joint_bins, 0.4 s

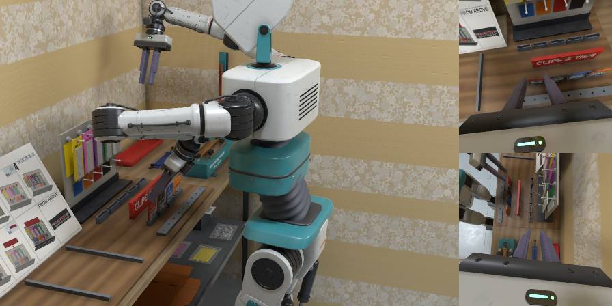R joints 113 26 -102 40 -52 98 -73, 598 -206 1166, -2 41 -91, 100 3 0, 26. L joints 89 32 -115 144 41 -95 125, 359 136 909, 55 7 -84, 13 -99 0, 48. Torso joints 393. Base. Camera -508 1488 1623, 39 -85 -34, -91 -42 1

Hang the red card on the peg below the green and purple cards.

128 128 128 128 128 128 128 51 121 125 123 129 121 125 133 96 128 128 128 128
